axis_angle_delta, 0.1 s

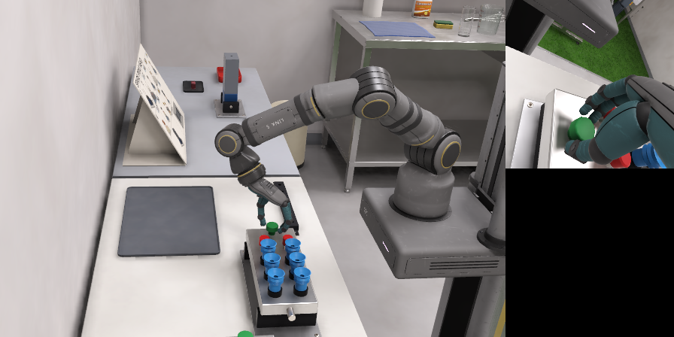R 432 58 101, 0 0 -100, -84 54 0, 32, tips 13 17 105, 20 61 105, 5 62 105. Base. Camera 654 1179 812, -13 -88 -45, -99 12 5

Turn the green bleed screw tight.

position: 0.0 0.0 0.1; rotation: -0.02 0.09 1.00 4.8; gripper: 3.2; thumb: 0.0 0.0 0.0; index: 0.0 0.0 0.0
base: 0.0 0.0 0.0
